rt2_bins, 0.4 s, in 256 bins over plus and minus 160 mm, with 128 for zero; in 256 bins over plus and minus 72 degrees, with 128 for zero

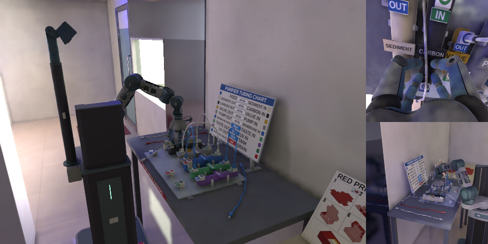R -66 -458 78, 0 0 -100, -83 56 0, 35, tips 0 -27 158, 26 0 157, 0 27 158, -27 0 158. Base. Camera -1490 122 728, 87 -37 -32, -40 -92 -2

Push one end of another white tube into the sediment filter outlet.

0 128 128 131 128 130 128 201 128 128 128 128 128 128 128 128 128 128 128 128 128 128 128
